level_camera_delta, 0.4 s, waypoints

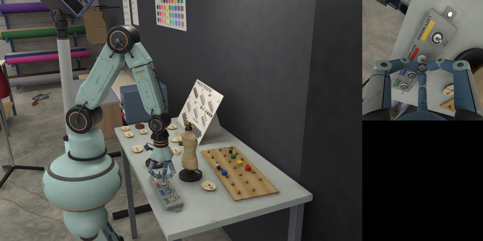R -108 724 1244, -1 100 0, 94 1 35, 19, tips 0 -18 132, 15 8 132, -15 8 132. Base. Camera 782, -2 35 94, 100 5 0

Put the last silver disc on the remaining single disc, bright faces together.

R500503500500500500485t500504498i494497497m505497497 B500500500
